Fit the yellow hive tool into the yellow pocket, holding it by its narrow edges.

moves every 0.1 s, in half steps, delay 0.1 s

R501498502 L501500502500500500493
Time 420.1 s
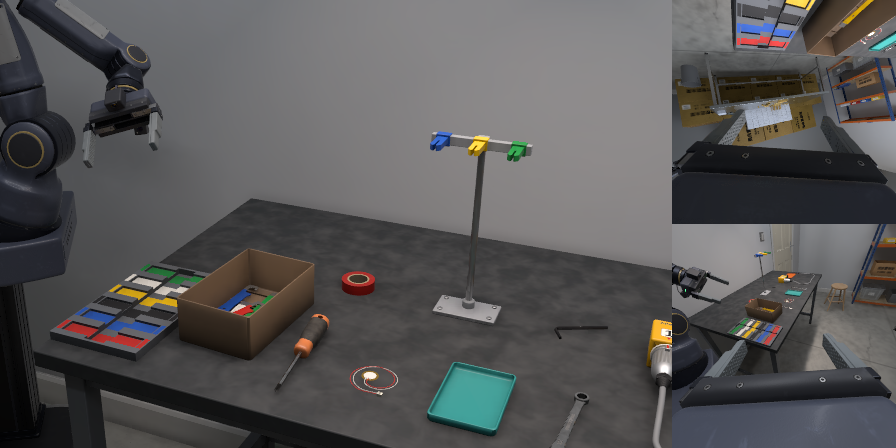C523 R319597525595532501503495400110e240541589 L411613589510546412596471496110e344538635

L508504499504500498500
L521510493509500496476
R498500501 L540520486517502494500
L561532479525502493460
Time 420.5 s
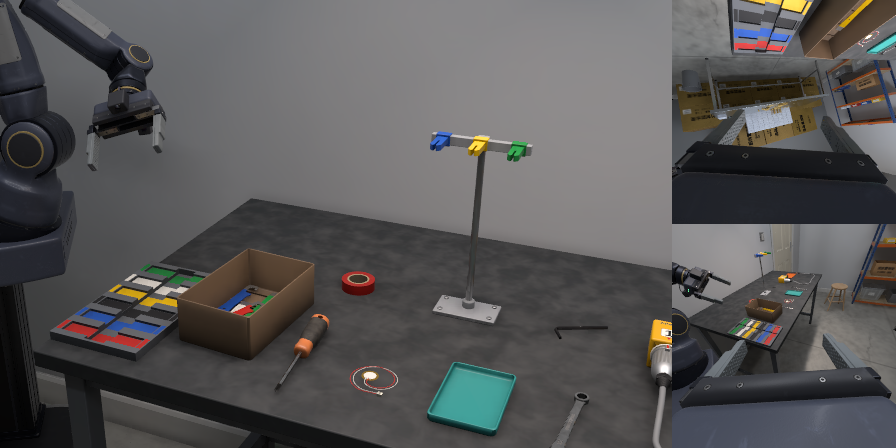C523 R319596525595532501503495400110e240541590 L415616587511551415595469494097e347537636

L574540475531500490469
L581542474534500489466
L582540473536502488500
L582540473535502486478
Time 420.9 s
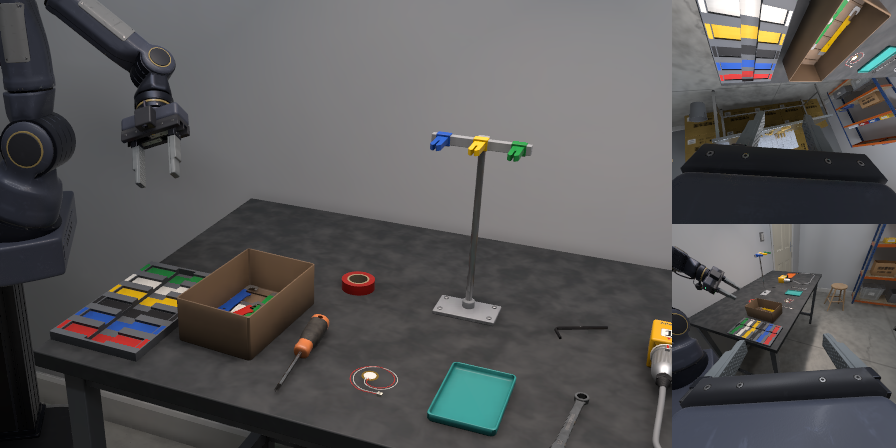C523 R319597525595532501503495400110e240541590 L434625580515572432592465483042e363536635

L583542475535500486500
L583542475536500488478
L585540474536500488500
L585538474535500486500
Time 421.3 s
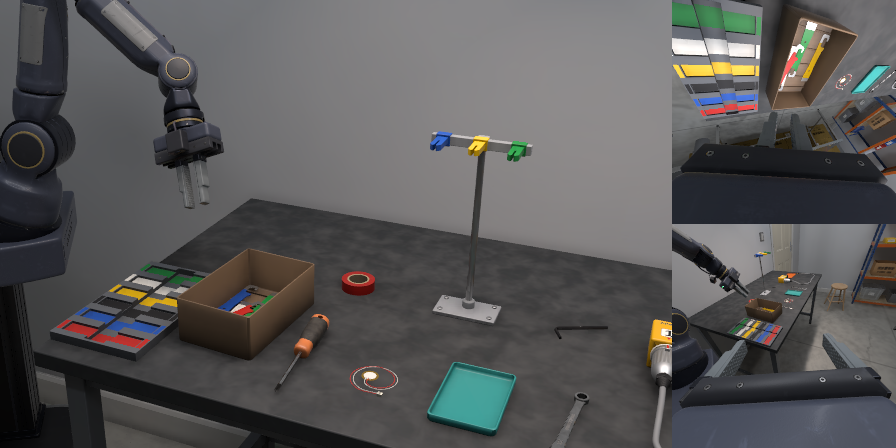C523 R319597525595532501503495400110e240541590 L449633575520584449589463473013e381537632

L583538475534500487487
L583538475530500489500
L583536475530500489500
L578536478528500489500
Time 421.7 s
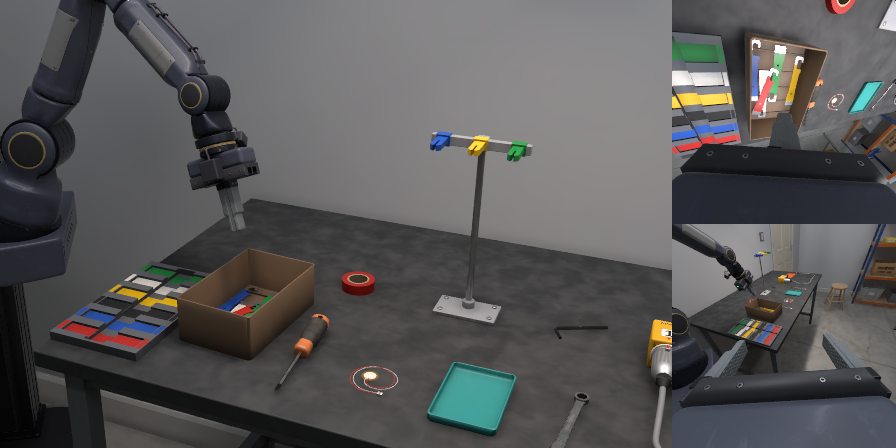C523 R319597525595532501503495400110e240541590 L467642569527591469586463464000e402544630

L571534478525500488500
L553526487518500492500
L534516493513500494500
L515506500
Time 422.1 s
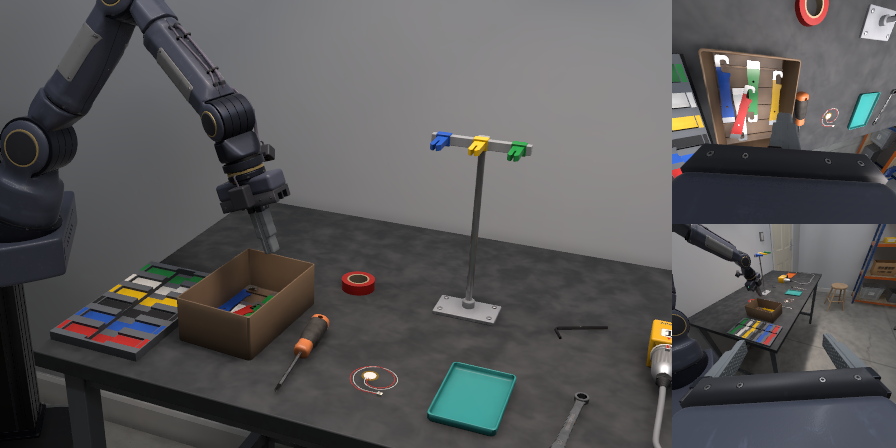C523 R319597525595532501503495400110e240541590 L479648565532593482583464458000e414552624

L503500501
hold
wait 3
L499496503
L497496503
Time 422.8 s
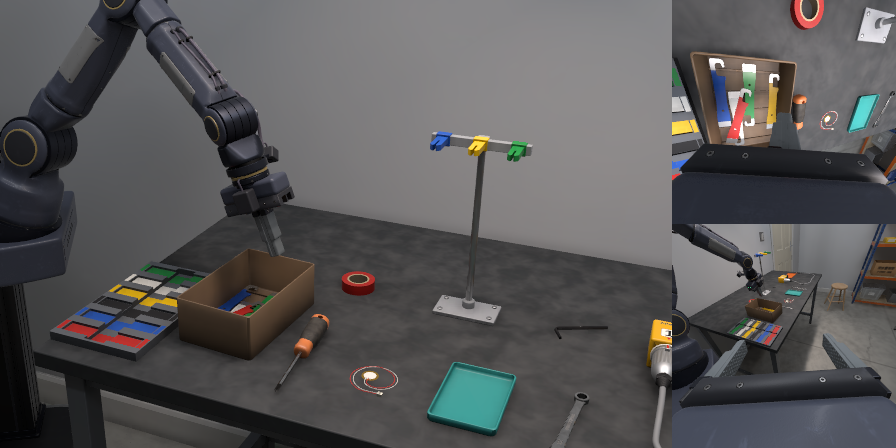C523 R319597525595532501503495400110e240541590 L479648565532593483583464458000e414552623

L497496503
hold
hold
L498506496504500509500
L499516492510500517500
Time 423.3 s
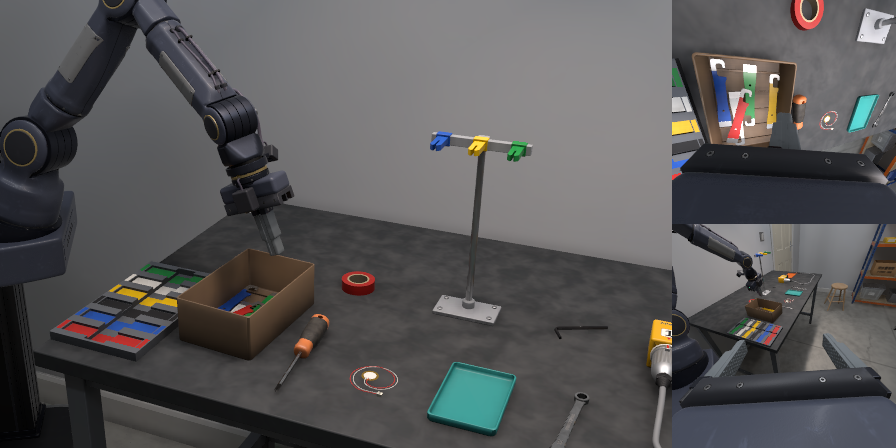C523 R319597525595532501503495400110e240541590 L479648565530594484584466458000e415553623

L500526487513502525500
L500532485516502530500
L499542483518500534500
L497554484517500532500
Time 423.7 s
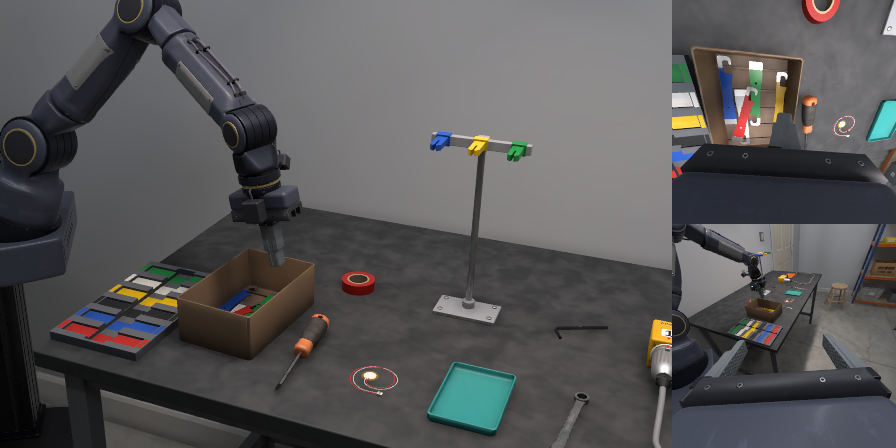C523 R319597525595532501503495400110e240541590 L479654562512599494588486455000e425563616

L498568490509500520500
L499578498503500507500
L498572501
L498554501
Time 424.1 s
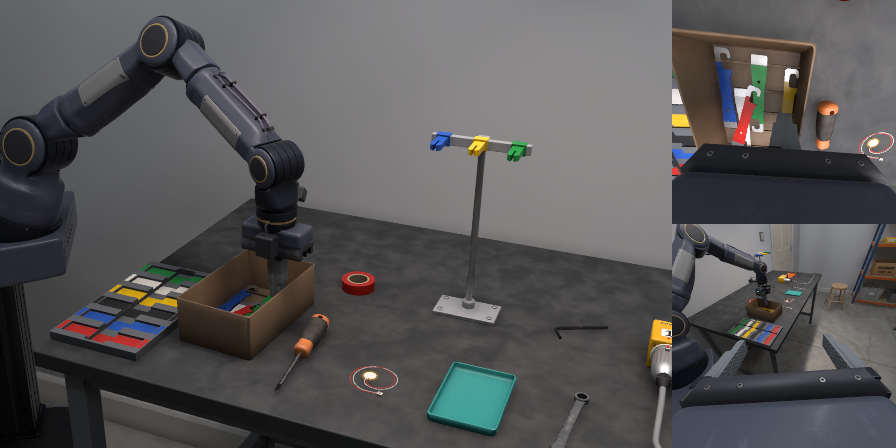C523 R319597525595532501503495400110e240541590 L479671560500600500589500454000e433574610

L498532501
L499516503
L497506503
L496504502
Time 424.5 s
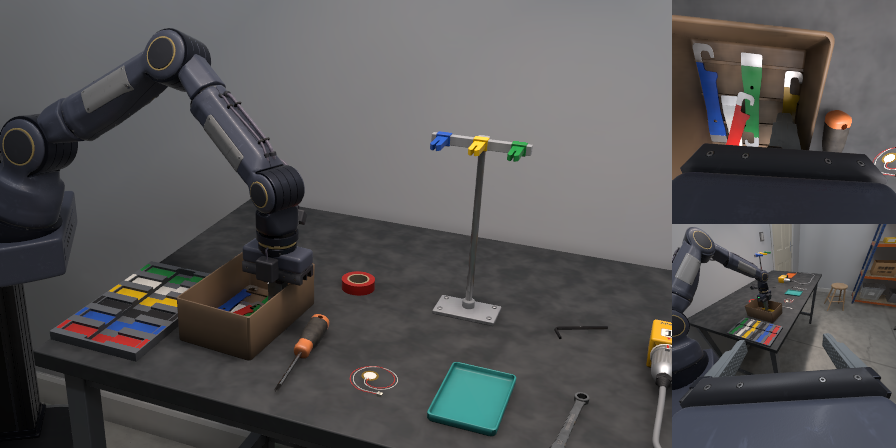C523 R319597525595532501503495400110e240541590 L479676560500600500589500454000e434576609

L493502503
L487502506
L484502509
L481502511
